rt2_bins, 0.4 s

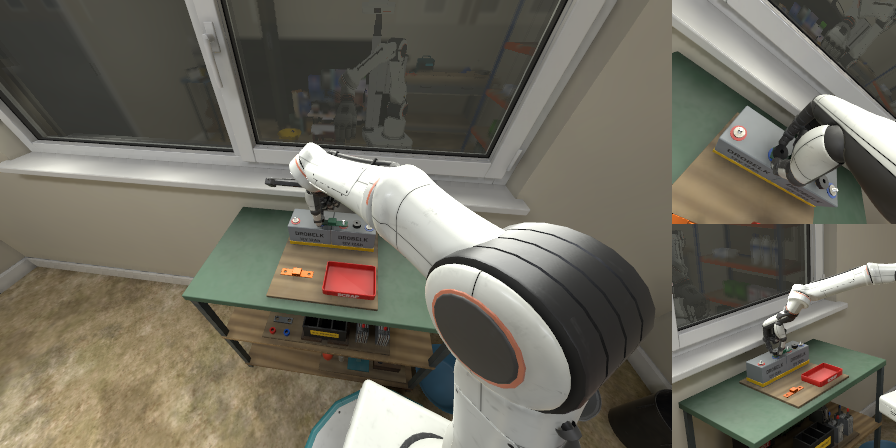R 515 477 139, -1 0 -100, 96 30 -1, 12, tips 21 43 176, 23 89 177, 8 64 114, -14 58 101, -30 56 91. Camera 16 192 644, 66 30 -69, 41 -91 0

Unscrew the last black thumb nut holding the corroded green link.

0 128 128 128 128 128 128 255 124 135 127 131 121 126 128 128 128 128 128 128 128 128 128
